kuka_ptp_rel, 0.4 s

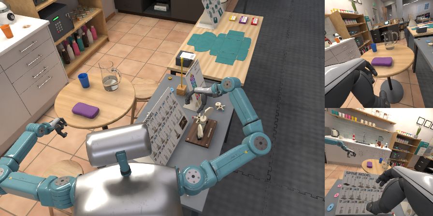R joints 114 73 -75 90 128 -79 -3, 488 -311 1117, -21 43 -88, 82 57 9, 58, tips 15 10 124, 24 83 125, 6 84 125. L joints 76 75 -68 93 87 -41 34, 592 393 900, 11 -44 -89, -98 -18 -3, 30, tips 16 -15 107, 16 -78 108, 6 -43 74. Torso joints 219. Base. Camera -366 -121 1988, 70 -3 -71, -8 -100 -4

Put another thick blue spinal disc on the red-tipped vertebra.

R: PTP_REL {A1 0.02, A2 0.06, A3 0.02, A4 0.08, A5 0.01, A6 0.00, A7 0.03}
R: GRIP(58.8)
L: PTP_REL {A1 0.00, A2 0.07, A3 0.01, A4 0.09, A5 -0.01, A6 0.02, A7 0.04}
SET_base({forward 9.5, left 7.4, turn_left -8.37})
